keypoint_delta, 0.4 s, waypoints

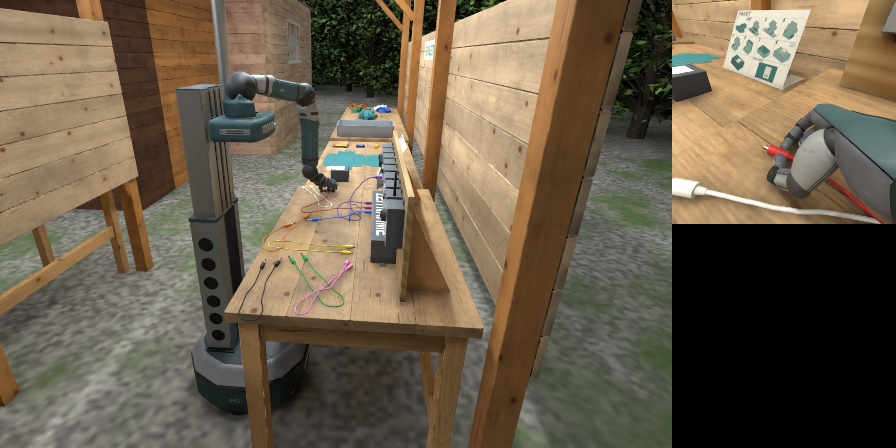R -40 670 1991, -13 80 58, 98 0 21, 3, tips 19 32 106, 18 56 109, 6 45 63. Base. Camera 1509, 0 39 92, 100 -1 0

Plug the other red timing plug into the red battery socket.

R500501500503500501495500499t497501499i502493496m500500501 B500500500
